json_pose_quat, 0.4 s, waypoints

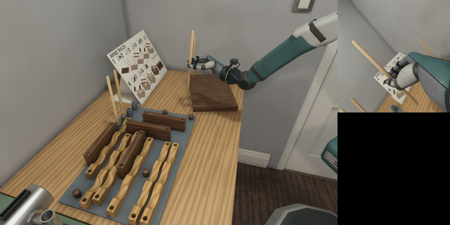R 568 521 1022, 18 98 0, 97 -18 15, 7, tips 15 33 124, 21 55 125, 4 55 125. Base. Camera -242 788 1403, 79 -16 -60, -22 -97 -3
{"arm": {"position": [0.568, 0.521, 1.022], "rotation": [0.412, -0.509, -0.492, -0.574], "gripper": 0.007, "thumb": [0.015, 0.033, 0.124], "index": [0.021, 0.055, 0.125], "middle": [0.004, 0.055, 0.125]}, "base": [0.000, 0.000, 0.000]}

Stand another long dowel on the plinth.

{"arm": {"position": [0.590, 0.469, 0.943], "rotation": [0.407, -0.548, -0.459, -0.569], "gripper": 0.000, "thumb": [0.016, 0.046, 0.120], "index": [0.021, 0.047, 0.122], "middle": [0.004, 0.052, 0.124]}, "base": [0.000, 0.000, -0.001]}
